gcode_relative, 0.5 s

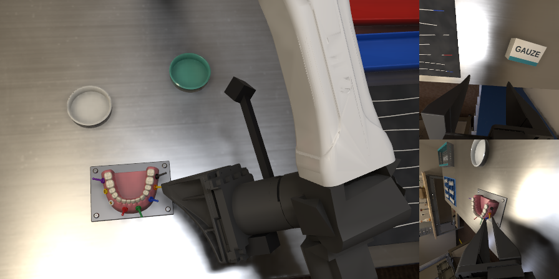R 426 -274 43, 2 -74 -67, -41 60 -69, 12. L 399 297 115, -2 2 -100, 1 100 2, 75. Camera 566 -287 564, -36 10 -93, 1 99 11

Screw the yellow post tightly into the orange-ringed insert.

T1 G91 G1 X1.2 Y-1.9 Z-2.7 A20.2 B35.1 C41.7 S12.5
